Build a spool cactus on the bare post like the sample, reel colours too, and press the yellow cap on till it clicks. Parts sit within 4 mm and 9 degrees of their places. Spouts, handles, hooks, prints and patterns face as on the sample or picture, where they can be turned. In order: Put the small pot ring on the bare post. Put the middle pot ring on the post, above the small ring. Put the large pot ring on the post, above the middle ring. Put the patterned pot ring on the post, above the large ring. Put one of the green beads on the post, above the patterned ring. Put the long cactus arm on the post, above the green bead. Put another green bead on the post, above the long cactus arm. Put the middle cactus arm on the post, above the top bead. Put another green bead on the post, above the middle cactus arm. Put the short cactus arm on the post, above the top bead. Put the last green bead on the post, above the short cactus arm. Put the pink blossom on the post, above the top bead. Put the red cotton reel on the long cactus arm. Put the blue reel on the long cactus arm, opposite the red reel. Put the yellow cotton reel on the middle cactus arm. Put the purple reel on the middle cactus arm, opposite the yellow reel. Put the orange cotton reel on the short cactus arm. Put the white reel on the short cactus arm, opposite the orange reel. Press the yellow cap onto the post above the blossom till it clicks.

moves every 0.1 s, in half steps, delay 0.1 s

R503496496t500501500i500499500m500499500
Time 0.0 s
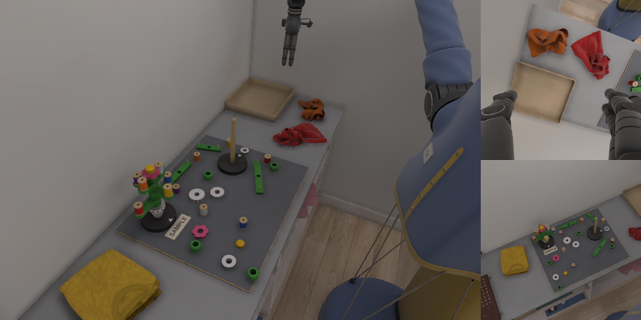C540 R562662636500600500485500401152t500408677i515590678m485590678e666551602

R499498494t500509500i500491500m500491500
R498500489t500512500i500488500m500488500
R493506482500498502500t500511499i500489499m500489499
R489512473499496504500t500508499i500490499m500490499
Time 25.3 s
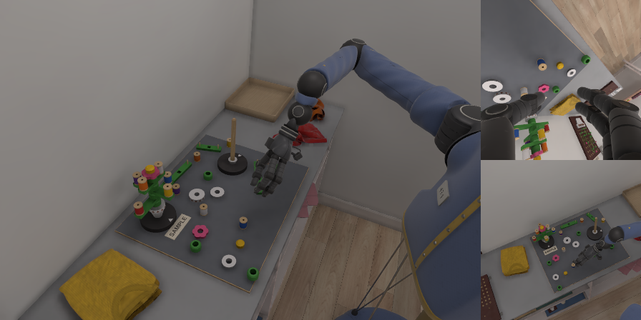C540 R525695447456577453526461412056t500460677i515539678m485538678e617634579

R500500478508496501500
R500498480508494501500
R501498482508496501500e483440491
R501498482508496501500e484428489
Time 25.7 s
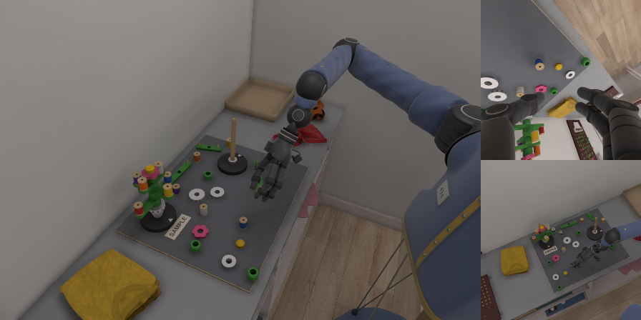C540 R525696443457579456529466411056t500460677i515539678m485538678e610630576

R501496484510496502500e483444491
R501498486508496499500e482466488
R502500488508496499500e482476488
R501498492508498501500e484474487
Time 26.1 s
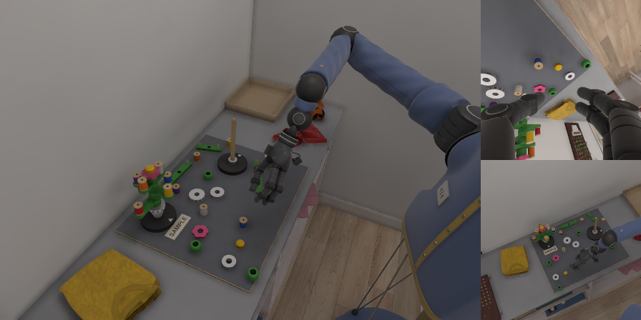C540 R525696441458581460532472410056t500460677i515539678m485538678e605620573

R501498492508498501500e486470487
R501498492508498501500e490470490
R501496494508498501500e490476490
R501496494508498499500e488476490
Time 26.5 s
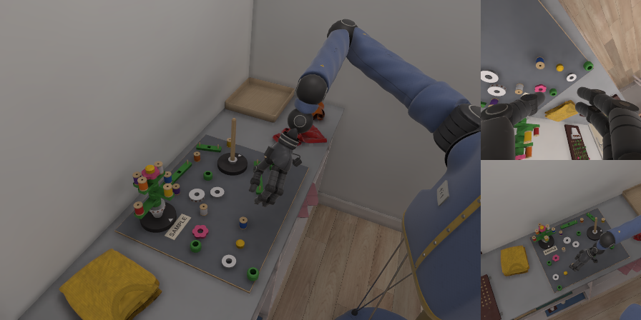C540 R524696440458583464533477409056t500460677i515539678m485538678e601613570

R501498496508498499500
R501498496508498501500e495478495
R502498498506498501500e497480493
R502496498506500501500e499480496
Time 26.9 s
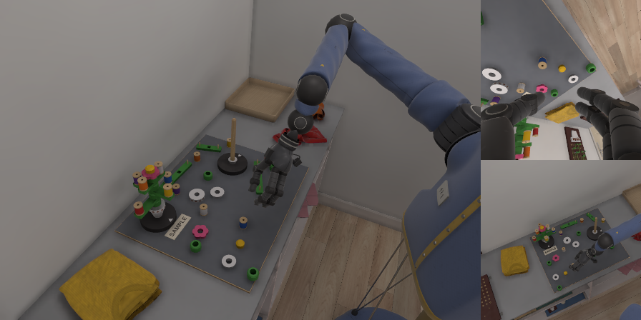C540 R524696440458585467535482408056t500460677i515539678m485538678e598607567

R500498498506500501500e497484495
R500496498506498501500e499484496
Re499488496
R502498498504500501500
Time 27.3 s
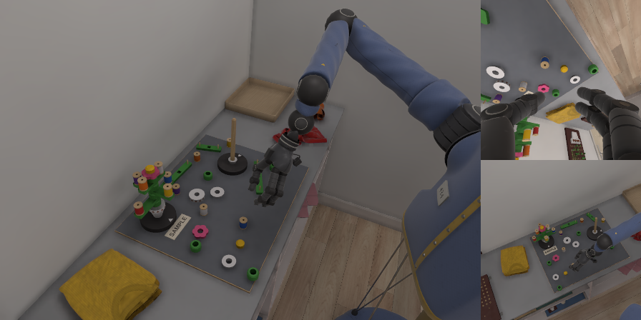C540 R524696440458585470536485408056t500460677i515539678m485538678e597603565

R500498500504500501500e500490498
R500496500504500501500
R502496498504500501500
hold
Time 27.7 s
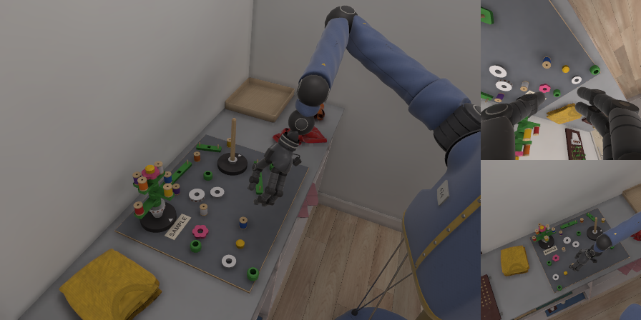C540 R524696440457586472536488407056t500460677i515539678m485538678e596600563

R500498498502500500500
hold
hold
hold
R498502489e495500495
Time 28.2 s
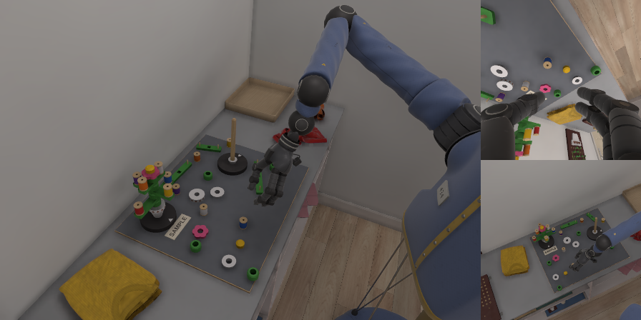C540 R524696440457586473536489407056t500460677i515539678m485538678e595600563

R490510478e480500486
R477520461e458506474
R467530445e440514462
R460542432e424520447
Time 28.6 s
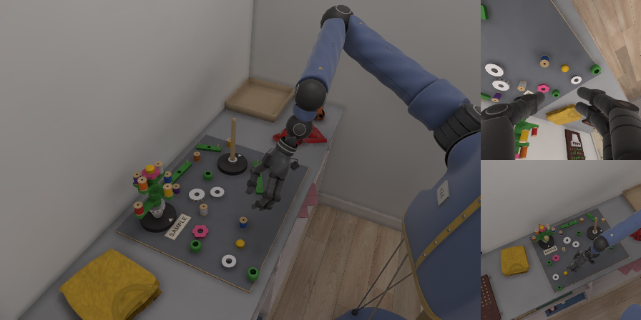C540 R521698436457586473536489407056t500460677i515539678m485538678e589599559

R455548423e416522436
R454550418
R454550420
R456556429
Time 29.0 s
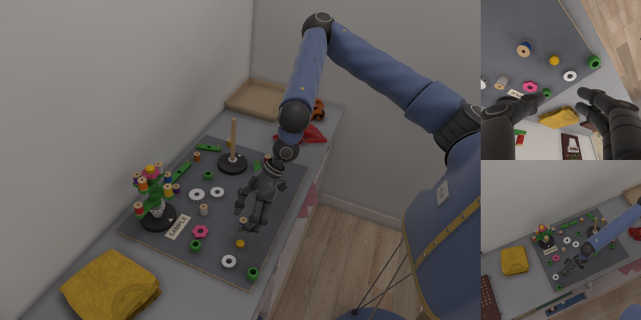C540 R510710418457586473536489407056t500460677i515539678m485538678e566605540

R464562440e443546445
R477562459
R488552475
R496538489500500502500
